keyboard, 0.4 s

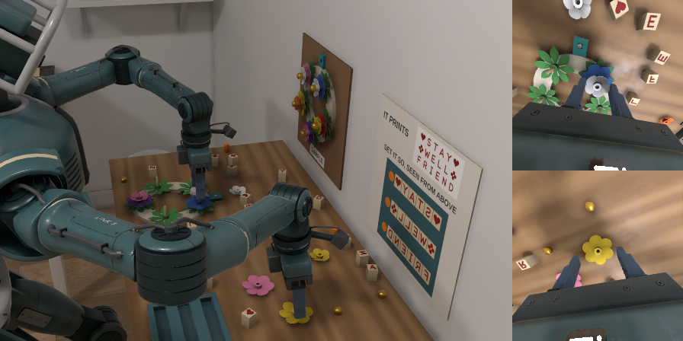R 82 711 817, 10 100 1, 13 0 -99, 67. L -129 691 1176, -1 100 0, 28 0 -96, 42. Base. Camera 753, 1 48 88, 100 -1 0

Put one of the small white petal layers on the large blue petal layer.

R> d1 f19 L> f13 x3
